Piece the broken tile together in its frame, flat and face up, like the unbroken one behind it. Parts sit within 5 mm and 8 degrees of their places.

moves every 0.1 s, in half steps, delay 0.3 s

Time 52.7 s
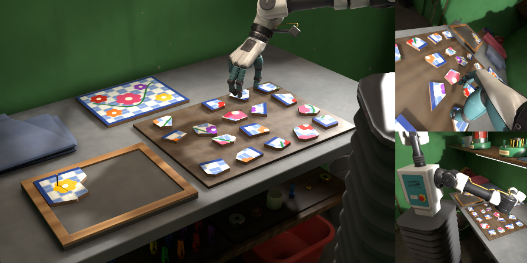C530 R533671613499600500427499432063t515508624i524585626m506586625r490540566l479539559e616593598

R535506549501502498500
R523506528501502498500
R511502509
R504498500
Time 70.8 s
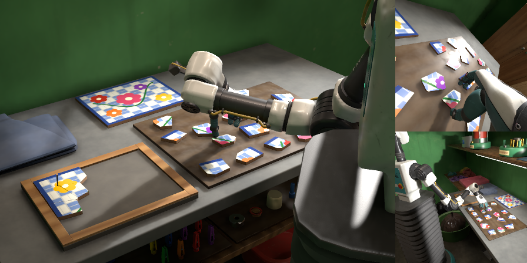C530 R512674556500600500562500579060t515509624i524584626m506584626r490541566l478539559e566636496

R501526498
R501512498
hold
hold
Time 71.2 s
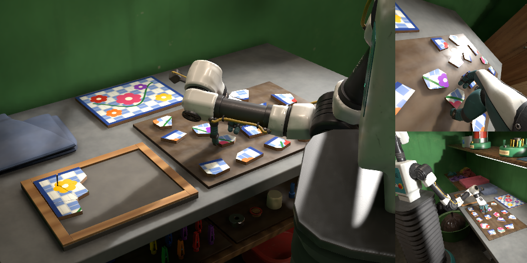C530 R512681556500600500562500579060t515509624i524584626m506584626r490541566l478539559e566637494

hold
Rt500507500i500494500m500493500
Rt500512500i500489500m500488500
Rt500512500i500488500m500488500
Rt500502500i500497500m500496500
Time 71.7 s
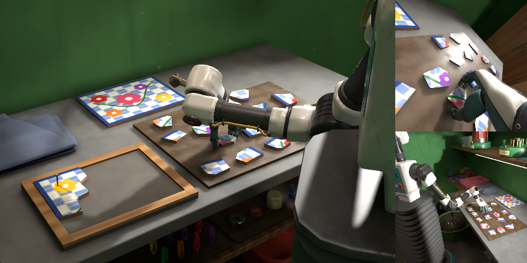C530 R513682556500600500562500579058t515510624i524583626m506583626r490541566l478539559e566637494

Rt500503500i499501500m500499499r500500499l501500499
Rt500508498i499500499m500498498r500500497l501500497
R499498497t500509499i499499499
R501492498t500510499i500495499m500494499r500500497
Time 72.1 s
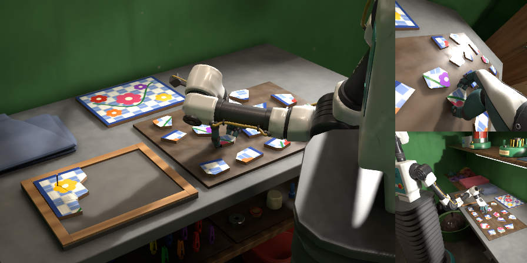C530 R513682556500600500562500579047t515515625i524576626m506577626r490541566l478539559e566637494

R501486498t500508499r500500497l501501498
R500476500m500493499l501501498
R501468498r500500497l500500498
R499462497l500500498
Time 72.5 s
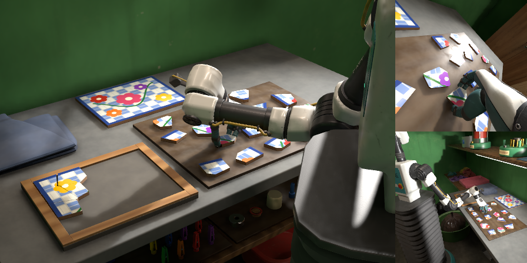C530 R513681556500600500562500579046t515516624i524576625m506578625r490541562l479540556e566637494

R499466497t501509499m500495499r500501497l500500498
R498478499
R501490498r500501498l500501498
hold
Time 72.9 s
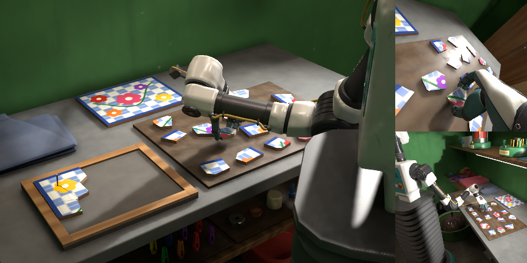C530 R512675556500600500562500579046t515516624i524576625m506577625r490541559l479540553e567637496

Ri499497500r500501498
hold
R483492488500490500500
R460486471501474498500
R430484451505454498500
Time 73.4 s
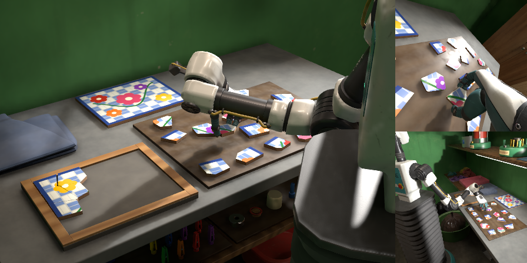C530 R512674556500600500562500579046t516516624i524576625m506577625r490542556l478541551e567636496

R407486434507436499500
R392490423507426499500
R386492421507424499500
R387494424509424500500
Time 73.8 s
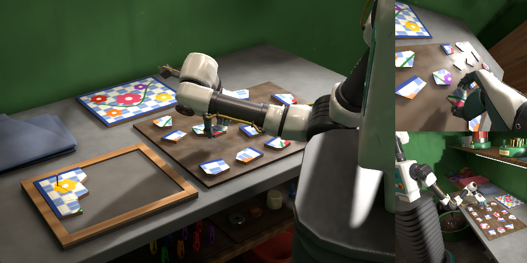C530 R499672548501600502535497594046t516516624i523576626m506577625r490542556l478541551e561640487

R389496424508422501500
R389498424507422503500
R389500424506422505500
R391502425506424505500
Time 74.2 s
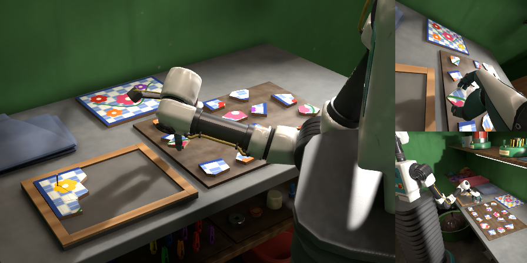C530 R476671532499600508481492598046t516516624i523576626m506577625r490542556l478541551e553642471

R391504425504424506500t499509499i500496499r499501499l500501499
R399504431504430506500
R415506440503440508500
R439508455501456507500
